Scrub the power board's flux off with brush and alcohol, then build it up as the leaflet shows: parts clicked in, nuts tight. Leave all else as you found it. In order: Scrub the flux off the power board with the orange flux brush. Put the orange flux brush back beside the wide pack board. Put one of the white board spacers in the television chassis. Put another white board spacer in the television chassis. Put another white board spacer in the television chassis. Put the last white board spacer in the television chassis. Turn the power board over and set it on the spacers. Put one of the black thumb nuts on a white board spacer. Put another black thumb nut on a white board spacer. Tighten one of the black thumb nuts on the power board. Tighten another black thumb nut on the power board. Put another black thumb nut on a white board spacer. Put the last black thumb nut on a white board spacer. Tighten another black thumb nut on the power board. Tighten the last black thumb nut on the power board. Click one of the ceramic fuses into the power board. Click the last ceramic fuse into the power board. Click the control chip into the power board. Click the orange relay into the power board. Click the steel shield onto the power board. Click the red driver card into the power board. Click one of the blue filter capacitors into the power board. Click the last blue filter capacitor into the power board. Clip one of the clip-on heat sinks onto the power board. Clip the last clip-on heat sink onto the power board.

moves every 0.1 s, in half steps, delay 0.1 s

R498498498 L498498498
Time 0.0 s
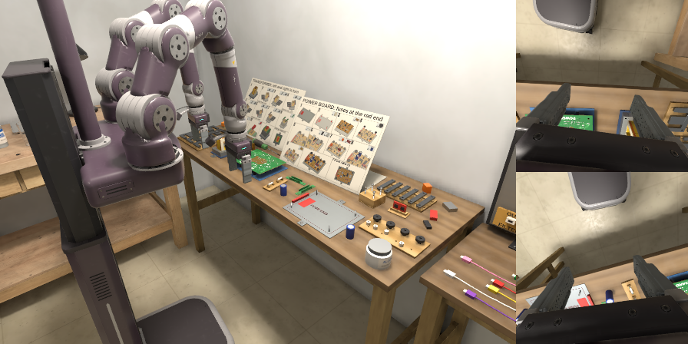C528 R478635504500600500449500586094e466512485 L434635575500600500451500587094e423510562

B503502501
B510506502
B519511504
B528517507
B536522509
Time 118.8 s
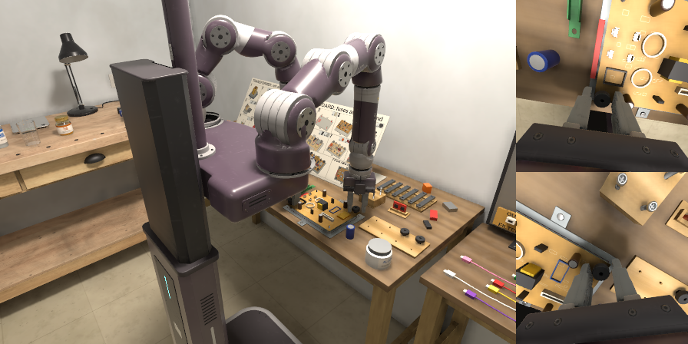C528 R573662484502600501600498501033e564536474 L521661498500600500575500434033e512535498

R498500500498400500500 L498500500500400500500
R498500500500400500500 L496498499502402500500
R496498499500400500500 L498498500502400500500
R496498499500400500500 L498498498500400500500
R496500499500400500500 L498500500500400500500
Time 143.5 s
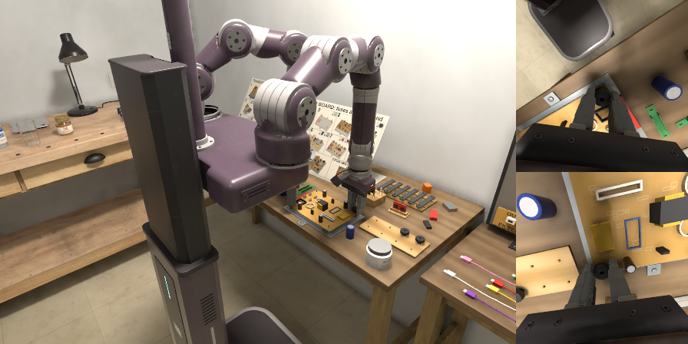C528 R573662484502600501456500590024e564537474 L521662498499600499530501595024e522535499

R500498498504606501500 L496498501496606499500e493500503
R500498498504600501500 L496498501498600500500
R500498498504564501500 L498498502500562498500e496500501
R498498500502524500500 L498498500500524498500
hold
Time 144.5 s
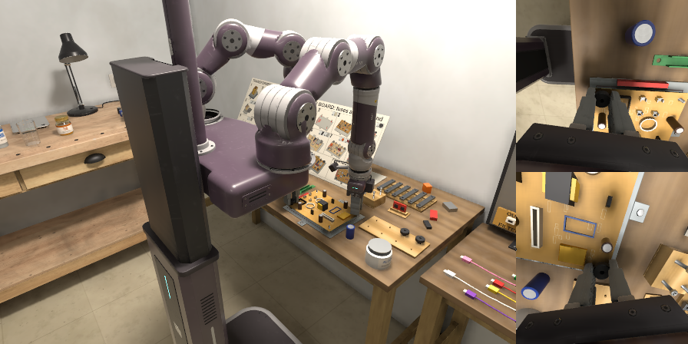C528 R573662484502600503556496582024e563537473 L521662498498600499588502548023e519535499

hold
hold
R500498500500502500510 L498498500500500500510
hold
hold
hold
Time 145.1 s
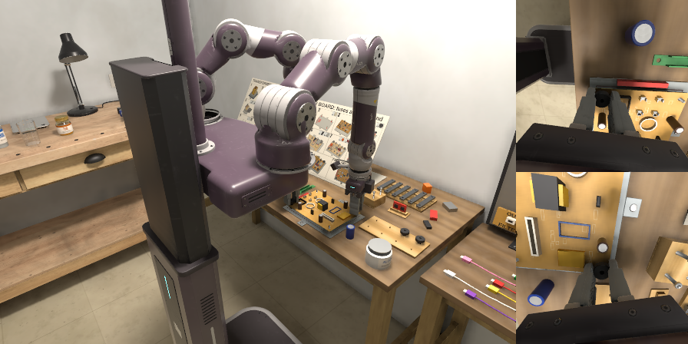C528 R573662484502600503558497582024e563537473 L521662498498600499588502548023e519535499

hold
hold
R496494497 L498494500
R496470497 L498470500
R503446496 L493446503500498500500
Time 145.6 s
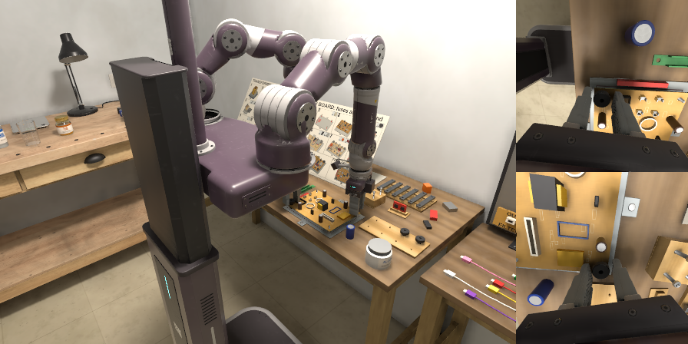C528 R573661484502600503558497581034e563534473 L521661498498600499588502548033e519532499

R520438477500496500503 L476436522500480500500
R540446456498490502506 L455440547500462500500
R557468439498486502500 L442456565500446500500
R570490427498482502504 L432472573500436502500
R576498424498482502500 L427480579502434502500
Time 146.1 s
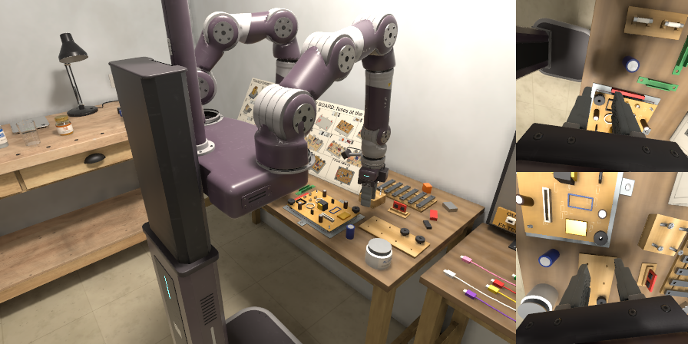C528 R583649473501600503552497586044e570524460 L511646509500600498568502573033e510519514

R570500427498484502500 L430482573502438502500
R541498452498490500500e520506467 L455488545502462500500e473490552
R513498482e506504487 L483496515502486500500e506498523
hold
R503500496498498500504 L495498503502496502500
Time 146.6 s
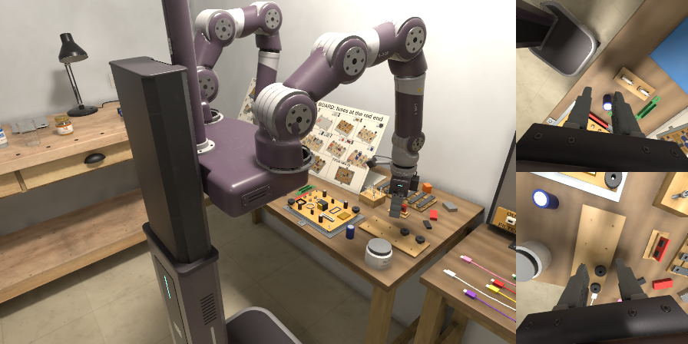C528 R596649461500600502543499590044e576526451 L500643522500600498538502592033e504517527

R521512475498494500500 L470492529502474502500
R540524456498490500500 L441484561502450500500
R533538465500492500500 L426480574500438500500
R513544486 L422480576502434500500
R498532498 L420480575502434502500
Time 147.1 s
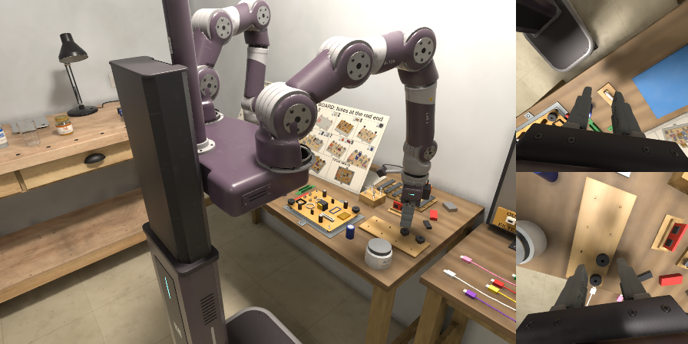C528 R602656455499600501538500593048e581534446 L488640535501600498501502600033e486513542

L420480575502436502500
L420480573502436502500
L418480571502436502500
L420480571502436502500
L424478572502440502500
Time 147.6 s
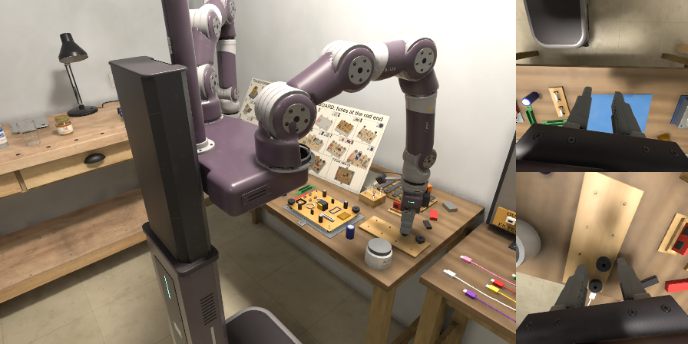C528 R602658455500600501538499593048e581535446 L466635555501600499444501583033e462508553

L446482555502458502500
L468488533502476500500
L481492517502484500500
L481492513500486500500
L481494513500488500500
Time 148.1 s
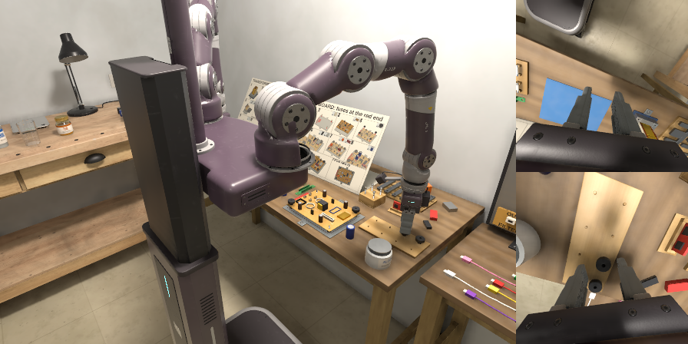C528 R602658455500600501538499593048e581535446 L455633566500600500422500562033e454507553

L488496510500492500500
hold
hold
hold
hold
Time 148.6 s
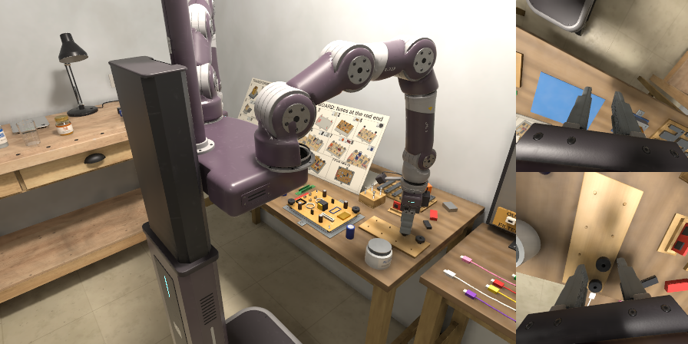C528 R602658455500600501538499593048e581535446 L454632568500600500419500558033e453507553

hold
L499500496
hold
hold
R500500498500500500490
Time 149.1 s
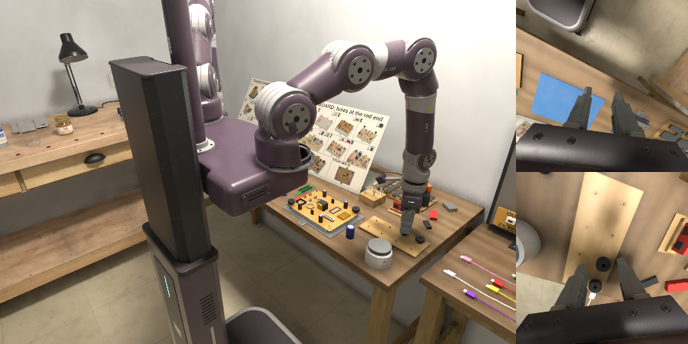C528 R602658455500600501538499593048e581535446 L454632568500600500419500558033e453507553

R502508500498498500500
R504516501498496500500
R502522500
R500524500
R500514498
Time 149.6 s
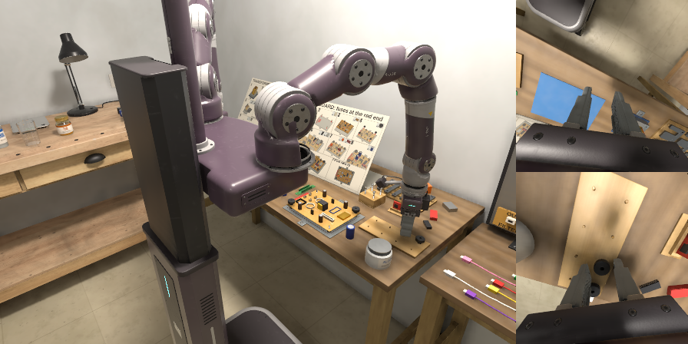C528 R603663455500600499536501593038e582540447 L454632568500600500419500558033e453507553

R498502498500500500463
hold
hold
hold
R500496498
R500474498
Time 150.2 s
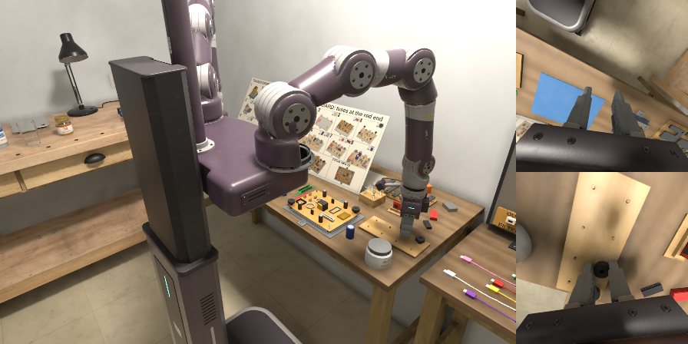C528 R603664455500600499536501593024e582541447 L454632568500600500419500558033e453507553

R498446502502498500500
R488426510500488500500
R476420522500474500500
R460444544500452502500
R445476559500434502500
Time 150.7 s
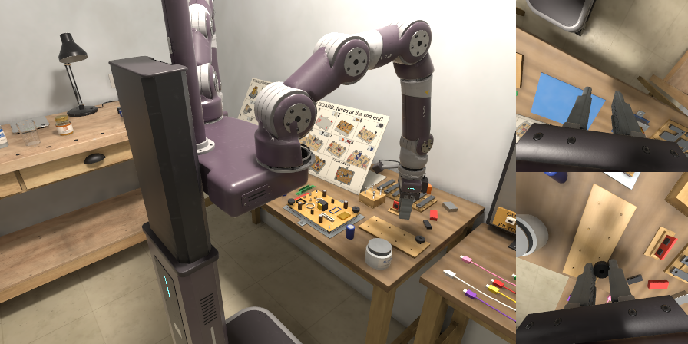C528 R598647461501600500516500599024e576525450 L453632568500600500419500558033e452507553

R438494566500428502500
R436500566500426502500
R436500566502424502500
R435498568502424500500
R435498568502426500500
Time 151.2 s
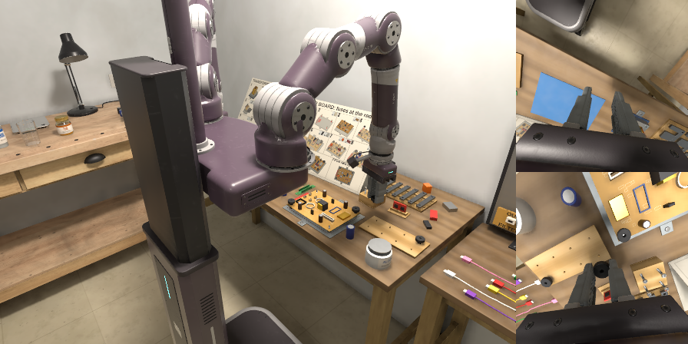C528 R579646481501600500443501582024e565523465 L454632568500600500419500558033e453507553

R436500566502426502500 L500498498
R438500566500426502500
R437500568500426502500
R435500568502424502500
R435500568502424502500
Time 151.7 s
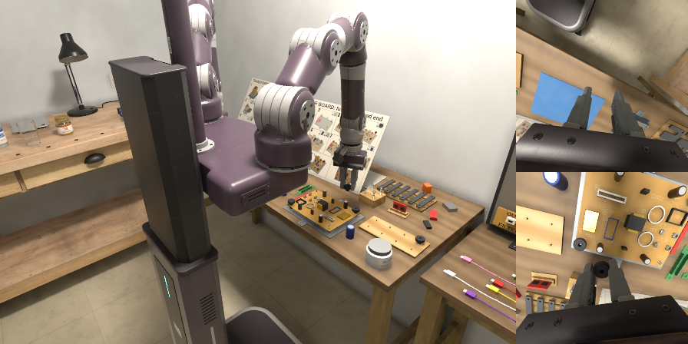C528 R564646499500600499405501532024e551524479 L454632568500600500419500558033e453507553

R437500568502426500500
R438502566502428500500
R438510562502430502500
R445520557502438502500
R467536535502462500500
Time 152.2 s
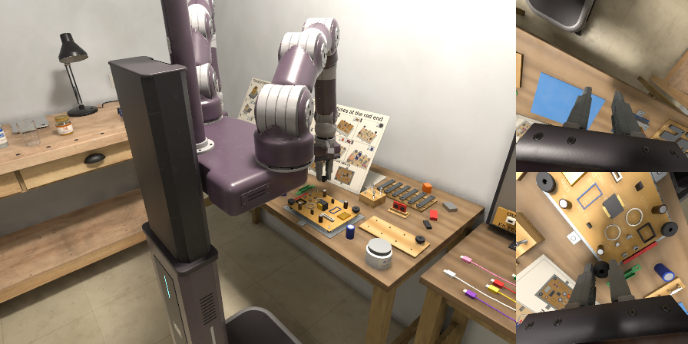C528 R547649517500600500405500468024e537529488 L454632568500600500419500558033e453507553

R488544510502486500500
R498530498
R499510496500498500500
hold
R498498498
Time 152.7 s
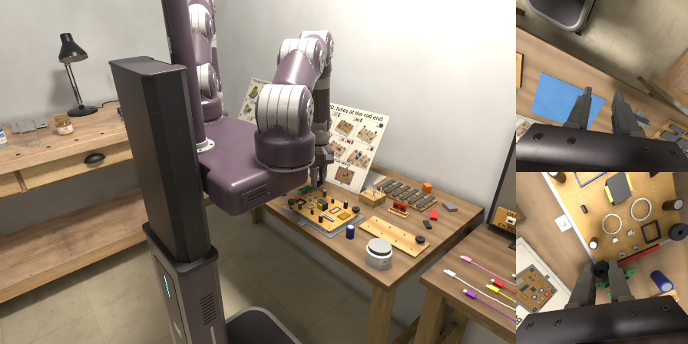C528 R546655518500600500408500462024e536535491 L454632568500600500419500558033e453507553

hold
hold
hold
R501498496
R501498496
hold
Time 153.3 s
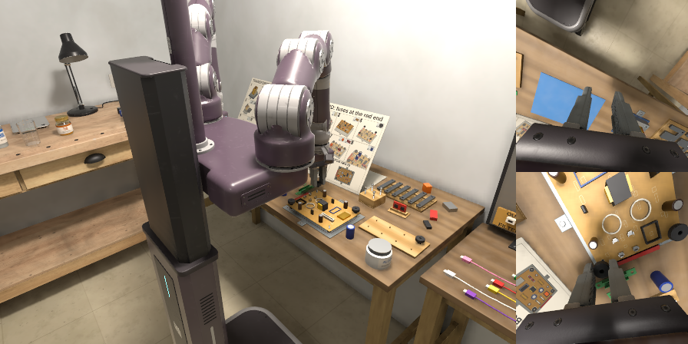C528 R546655518500600500408500462024e536535490 L454632568500600500419500558033e453507553

hold
R498500498
R496504499
R496508501502500500500
R498510500
R500510498
R500508498
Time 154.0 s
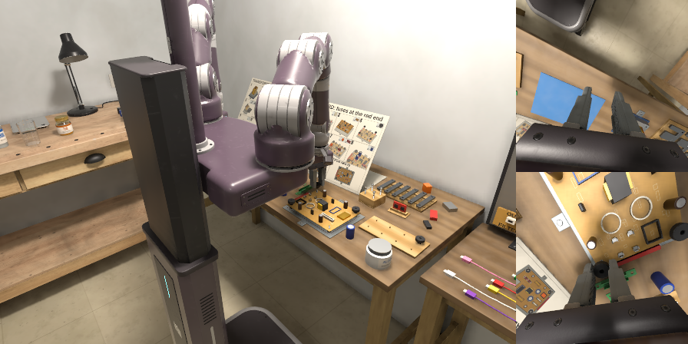C528 R545657518500600501408500462024e536537491 L454632568500600500419500558033e453507553

R499508496
R499510496
R500510498
R500512498
hold
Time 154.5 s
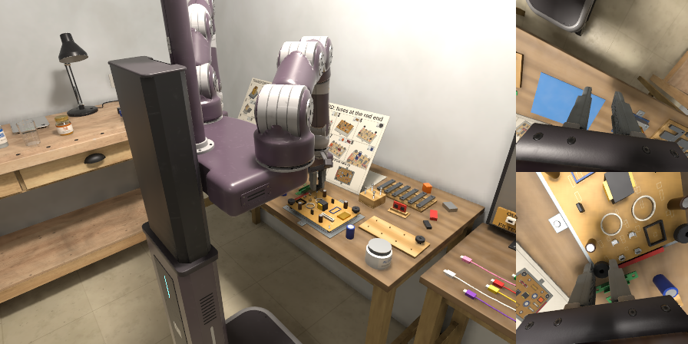C528 R545659518500600501408500462024e537539491 L453632568500600500419500558033e453507553

hold
R500500498
hold
hold
hold
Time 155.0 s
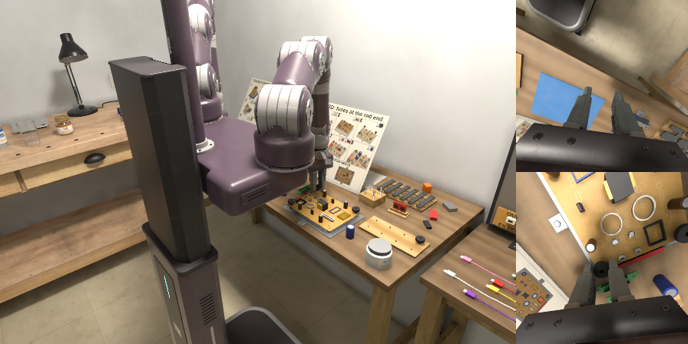C528 R545659518500600500408500462024e537538491 L454632568500600499419500558033e453507553

hold
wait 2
R500502498
R500504498
hold
hold
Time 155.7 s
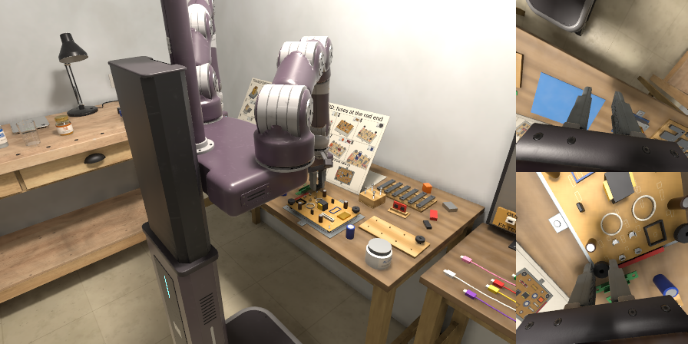C528 R545659518500600501408500462024e537538491 L454632568500600500419500558033e453507553

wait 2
R499502496
R498502498
R498504500
hold
R500504500
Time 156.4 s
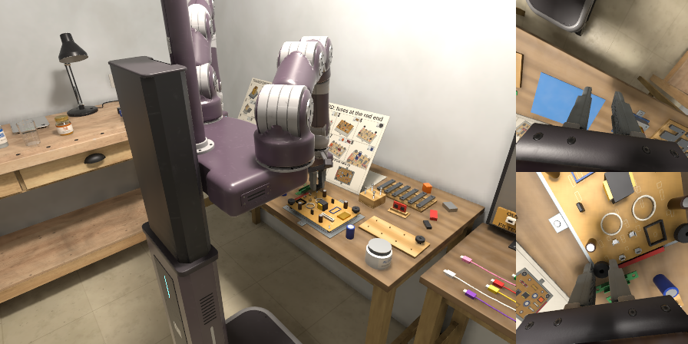C528 R545659518500600500408500462024e536538491 L454632568500600500419500558033e453507553

R502504500
R502502498
hold
R503504496
hold
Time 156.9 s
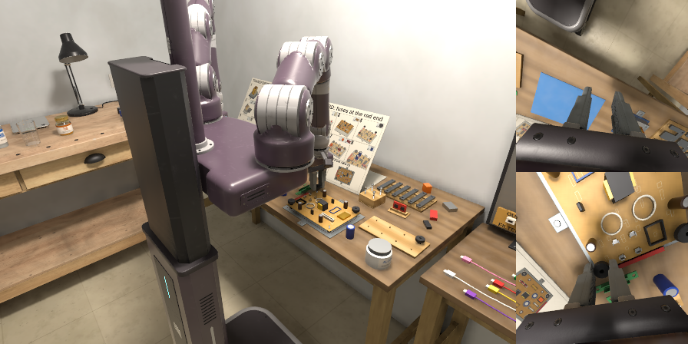C528 R545659519500600501408500462024e537539491 L454632568500600500419500558033e453507553

R503504494
R501502492
R497504491
hold
R495504495
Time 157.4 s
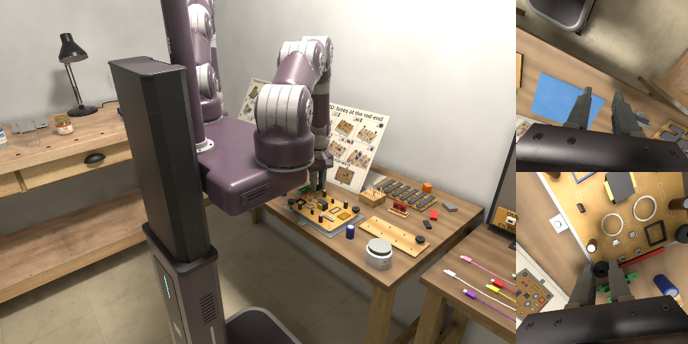C528 R546659518500600501408501462024e537538491 L454632568500600500419500558033e453507553

R493504495
R491504494
R492504497
R498504500
R500504502
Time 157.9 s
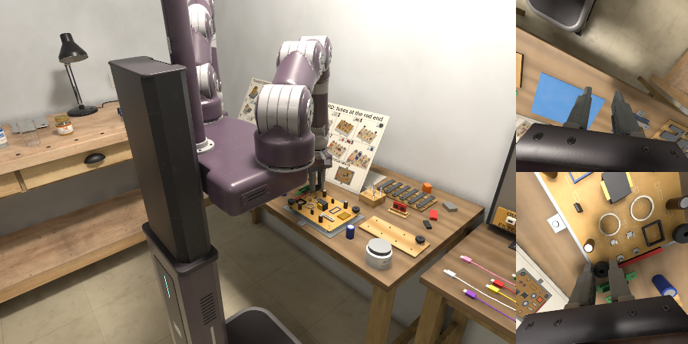C528 R545659518501600501408501462024e536538491 L454632568500600500419500558033e453507553

R502504502
R503504505
R505504505
R508504503
R506502499
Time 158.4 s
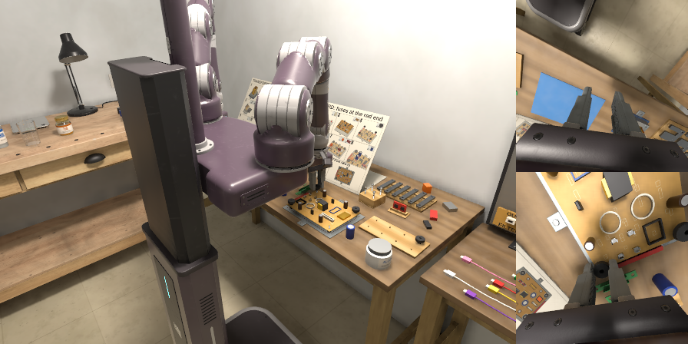C528 R545660519500600500408500462024e536539492 L454632568500600500419500558033e453507553

R500498498
R498500498
R498502498500500500500
R499504496500500502500
R501504496
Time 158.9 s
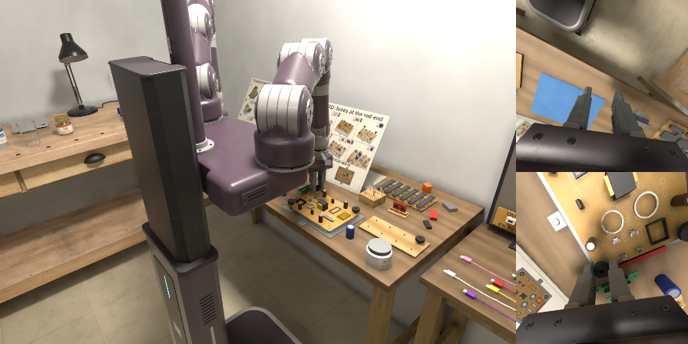C528 R545661519500600500408500462024e537540492 L454632568500600500419500558033e453507553

R500504498
R500506498
hold
hold
R498506498500500500500
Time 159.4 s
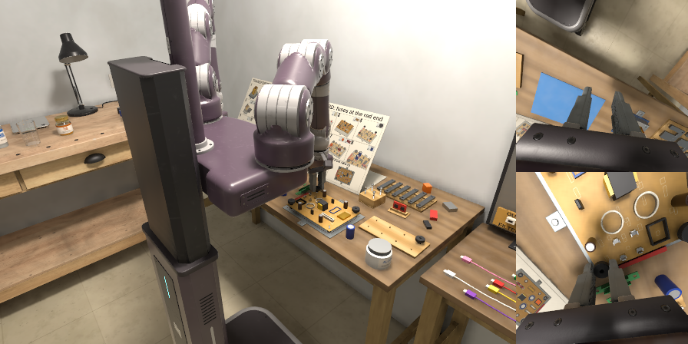C528 R545661519499600500408500462024e537540492 L454632568500600500419500558033e453507553

hold
R499504496
hold
R500498498
hold
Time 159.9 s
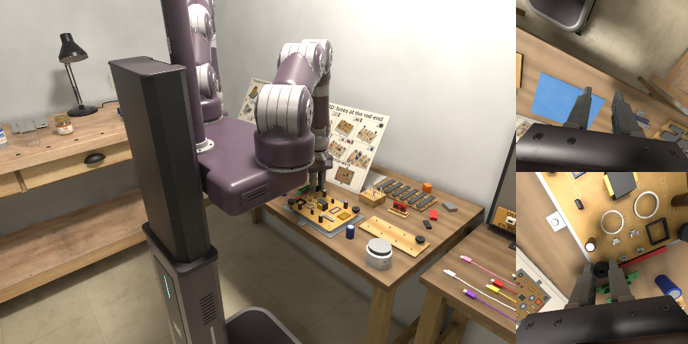C528 R545661519499600500408500462024e537540492 L454632568500600500419500558033e453507553

hold
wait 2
R500498498500500500510
R500498498500500500509
hold
hold
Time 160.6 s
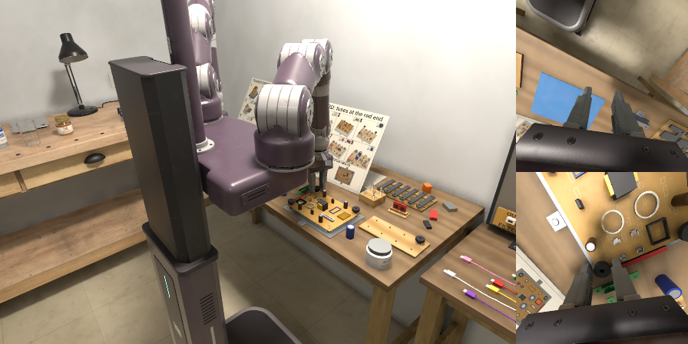C528 R545661519499600500408500462033e537540492 L454632568500600500419500558033e453507553

R498492498
R498468498
R506448491500502500503
R526446468500512500500
R546456445500522500503
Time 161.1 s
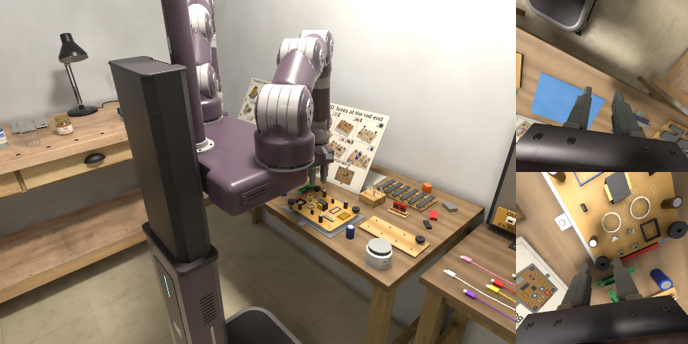C528 R548652516500600501406500465036e538531489 L454632568500600499419500558033e453507553

R561476430500528500500
R565494420498530500503
R567498418498530500500
R567498420500532500503
R567500418498532500500
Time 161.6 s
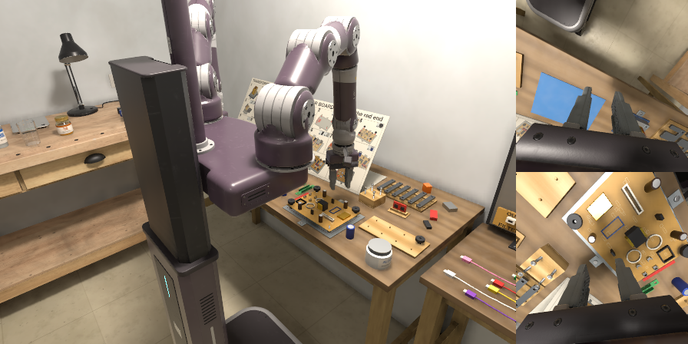C528 R567649494499600501400499496045e553526477 L454632568500600499419500558033e453507553

R567500418498532500500
R567500418498532500500
R569500419498532498500
R569500419498532498500
R569500419498532500503
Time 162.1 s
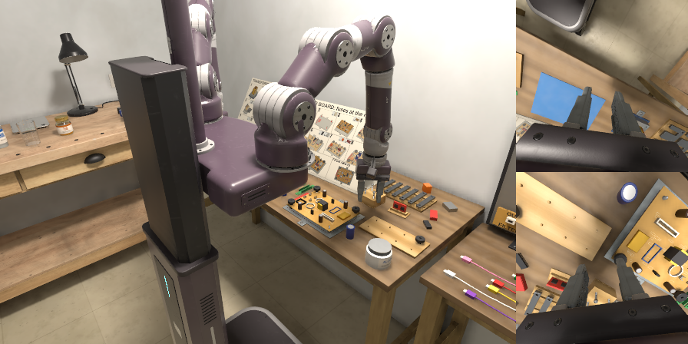C528 R584649475500600500403500522045e568525462 L454632568500600499419500558033e453507553

R569500419498532500500
R570500417498532498500
R569498419498532498500
R567504422498532500500
R559518429498528500500
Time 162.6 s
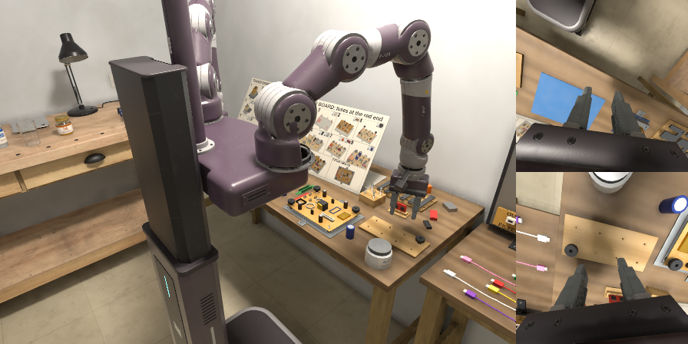C528 R603649453499600500414499550048e579528444 L454632568500600500419500558033e453507553

R547532443498522498500
R526542470500512498500
R508542489
R498526498
hold
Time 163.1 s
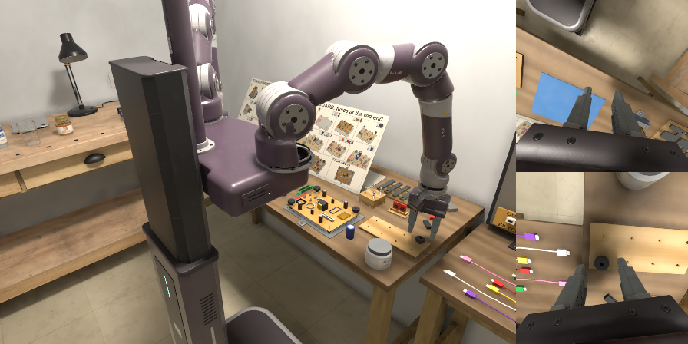C528 R610659446500600500419499559048e584537438 L454632568500600500419500558033e453507553

hold
hold
R500510498500500500494
R502520498500502500489
R502524498
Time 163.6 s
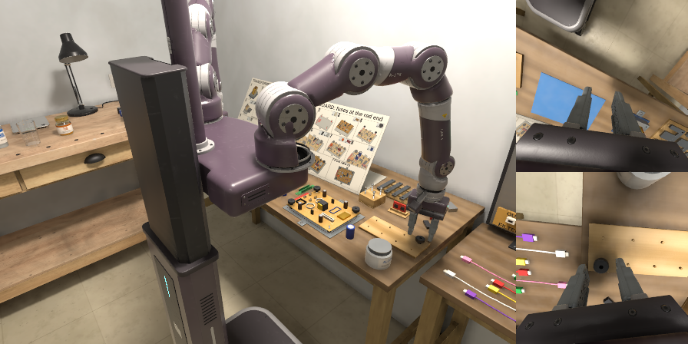C528 R610661446500600500419500559037e584540438 L454632568500600500419500558033e453507553

R500520498498500498500
R500510498
R500502500500500500463 L503500496
L523504486500492500500
R498494498 L550508472500484500503
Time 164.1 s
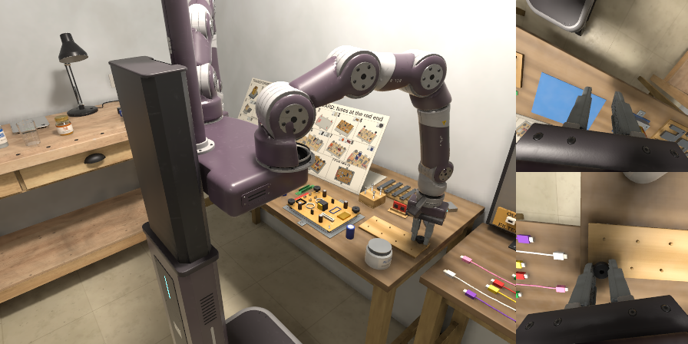C528 R610664446500600499420500559023e585543439 L456633567500600499417500556033e455507553

R500472498 L574510460500478500500
R498446500500498500500 L588514451500472500500
R483426503500488500500 L593516447500470500500
R462420508500474500500 L594514452500470498500
R434444517502452500500 L596512452500470498500
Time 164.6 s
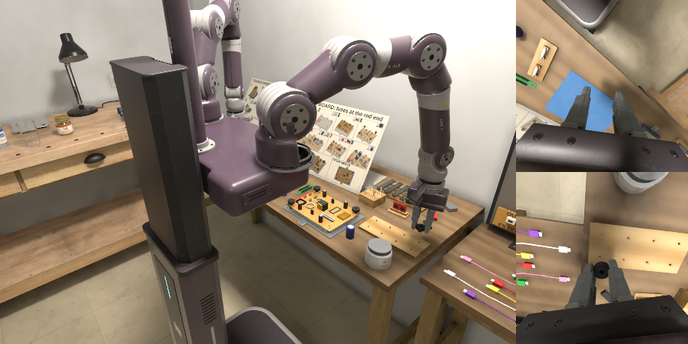C528 R607649447501600499414501551023e580528439 L479638554499600500406499534036e476511547

R408476524500432502500 L596510452500470498503
R401494529500424502500 L598512452498468498500
R408498526502430502500 L593512458499468496500
R440498516502456502500 L560506472498480498500
R477498504500484500500
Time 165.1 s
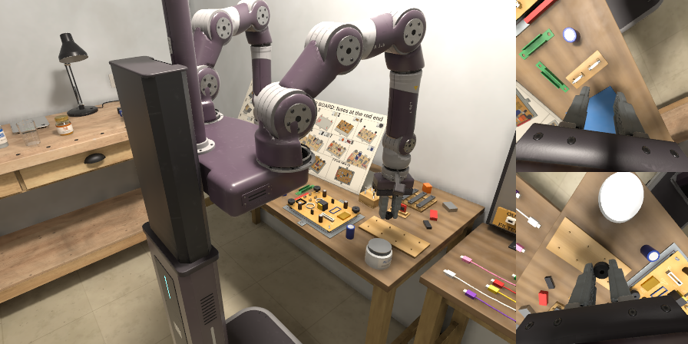C528 R585646453501600500400501496023e573521447 L502641541499600500400499508039e496515537

hold
L500498502
L498498500500500498500
hold
Le490502490
